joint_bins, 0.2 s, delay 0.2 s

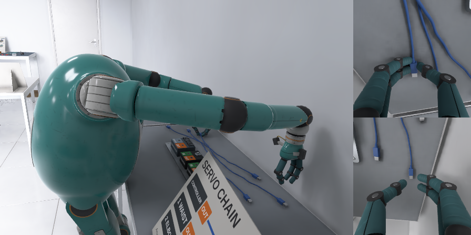R joints 85 45 -78 45 94 -81 6, 613 -304 99, 1 0 -100, 98 20 1, 21, tips 0 -20 145, 12 19 146, -12 18 146. L joints 66 50 -62 67 77 -81 11, 546 305 16, -1 2 -100, -95 31 1, 8, tips 0 17 145, 12 -8 145, -12 -8 146. Torso joints 486. Base. Camera 3 -908 582, 29 90 -34, 96 -29 5

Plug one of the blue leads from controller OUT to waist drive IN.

120 120 130 116 127 134 126 43 128 128 128 128 128 128 128 128 128 128 128 128 128 128 128 128 0 128 128 128 128 128 128 128 128 128 128 128 128 128
